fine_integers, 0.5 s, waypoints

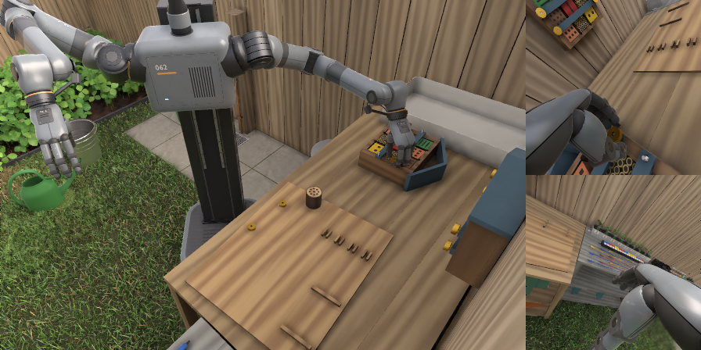R 451 -261 354, 0 1 -100, 94 34 1, 96, tips 17 -13 122, 29 106 123, 6 107 125, -18 107 121. L 250 665 97, -1 -2 -100, -96 -28 1, 34, tips 17 -22 123, 26 -72 125, 6 -72 124, -13 -41 66. Base. Camera 1196 232 946, -73 -1 -68, 3 100 -5
45056,-26057,35368,-18093,-25672,-111,9600,1684,-1274,12192,2906,10598,12349,560,10701,12461,-1797,10681,12108,24978,66496,9674,24931,-18747,154,3353,1692,-2173,12303,2579,-7185,12480,560,-7166,12449,-1315,-4056,6588,0,0,0

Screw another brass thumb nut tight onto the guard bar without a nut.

45141,-26024,35344,-18130,-25719,-59,9600,1682,-1267,12195,2905,10594,12350,560,10697,12462,-1797,10676,12109,25281,66835,9727,31153,-2920,150,3316,1674,-2161,12306,2596,-7191,12447,560,-7203,12446,-1334,-4061,6618,-1,3,-8
